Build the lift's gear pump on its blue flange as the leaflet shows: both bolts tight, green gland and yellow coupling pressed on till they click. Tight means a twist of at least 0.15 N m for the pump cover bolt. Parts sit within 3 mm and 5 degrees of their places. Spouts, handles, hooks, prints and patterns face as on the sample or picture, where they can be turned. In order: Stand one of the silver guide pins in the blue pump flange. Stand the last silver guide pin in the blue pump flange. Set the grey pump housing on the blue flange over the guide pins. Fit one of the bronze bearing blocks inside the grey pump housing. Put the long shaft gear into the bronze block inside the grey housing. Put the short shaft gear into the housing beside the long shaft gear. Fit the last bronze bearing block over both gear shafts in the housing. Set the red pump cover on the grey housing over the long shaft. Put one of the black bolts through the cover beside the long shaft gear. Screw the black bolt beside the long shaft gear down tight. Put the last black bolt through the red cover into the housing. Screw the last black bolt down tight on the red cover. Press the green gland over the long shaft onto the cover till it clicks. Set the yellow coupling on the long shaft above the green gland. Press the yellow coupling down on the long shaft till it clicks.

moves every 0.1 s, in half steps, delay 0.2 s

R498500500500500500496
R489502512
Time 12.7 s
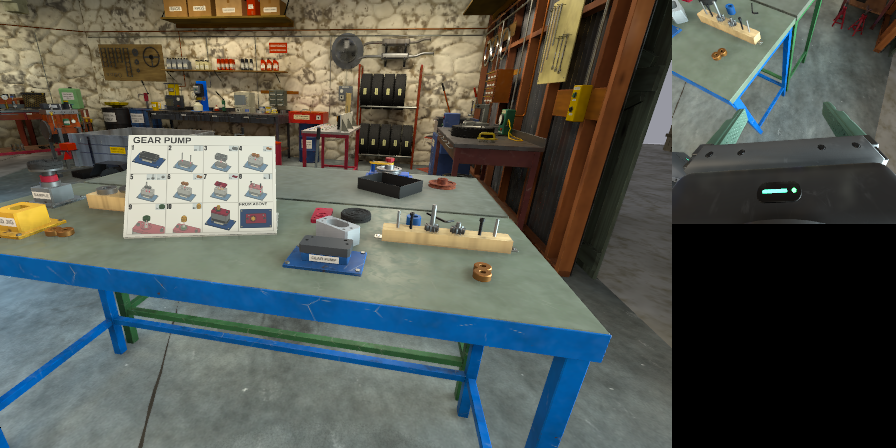C521 R675527349480565573593489535110e613438277

R477506532496498499488
R460512555494498499500
R448516575492498500492
R440518583492496500500
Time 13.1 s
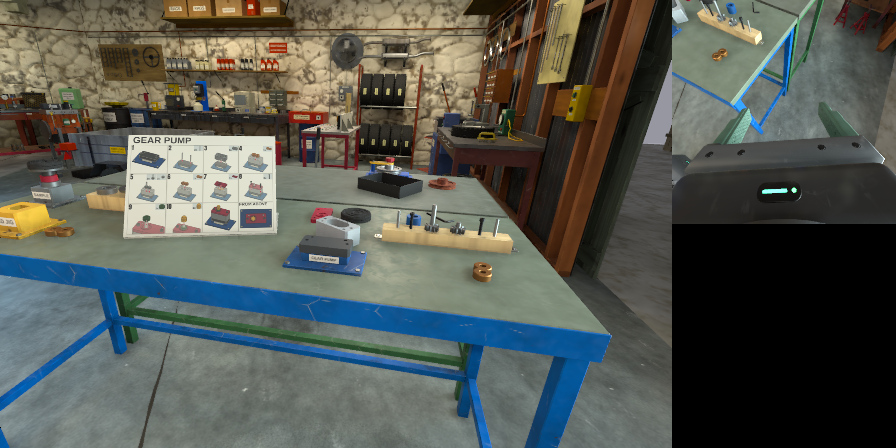C521 R672528354480567572593490536098e612438277

R436520589492496498492
R436520589492496498500
R436520589492496500492
R436520589492496500500
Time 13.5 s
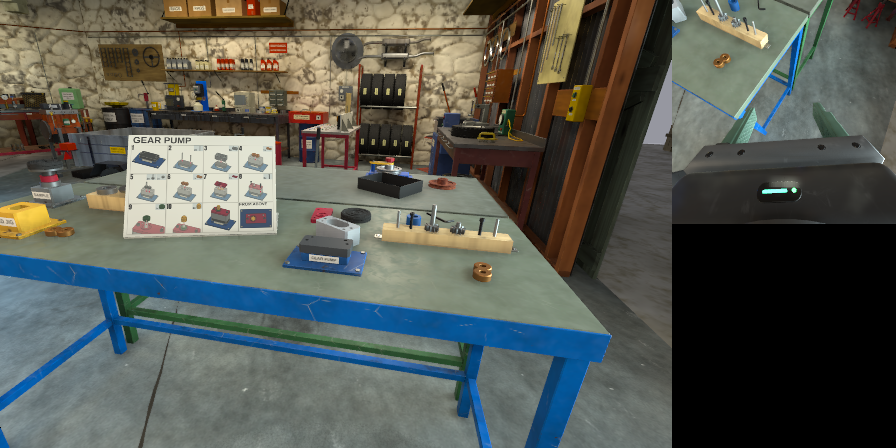C521 R659532372479571567592491539082e613438279

R436520589492496498492
R436518589492498498500
R436520589492498500492
R438520589492496500500
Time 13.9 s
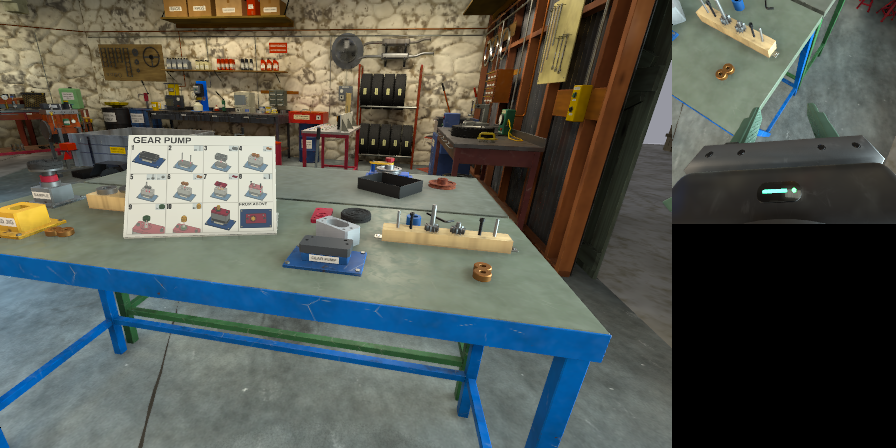C521 R645537391477575561591493542066e616439289

R438520589492496498492
R436518589492496498500
R437518587492496498492
R439518587492498498500
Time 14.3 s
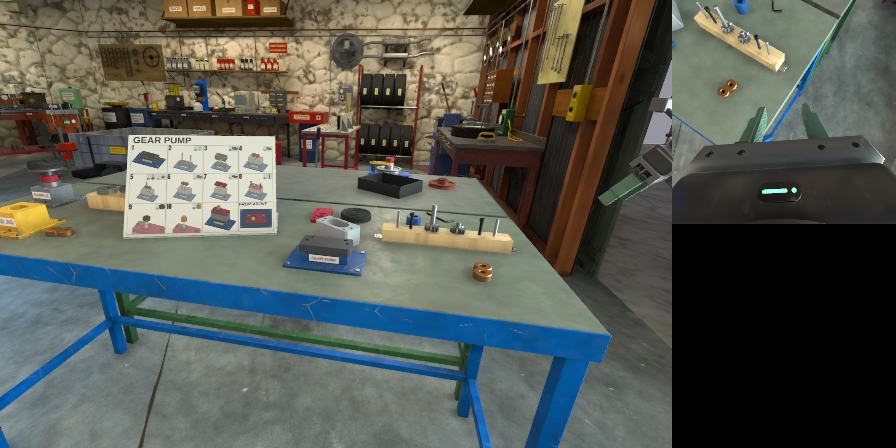C521 R632541410476580555589496544050e616442304

R439518587492498498492
R437518587492496498500
R437520585492496498493
R442522582494498499500
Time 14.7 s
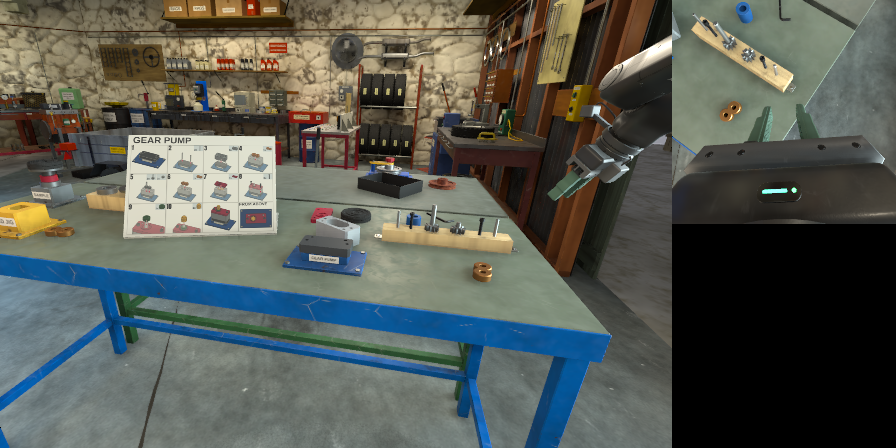C521 R619546430476584549588498547034e613448320

R445526576494498499500
R459532557496498499500
R477538530
R494528507500500502500
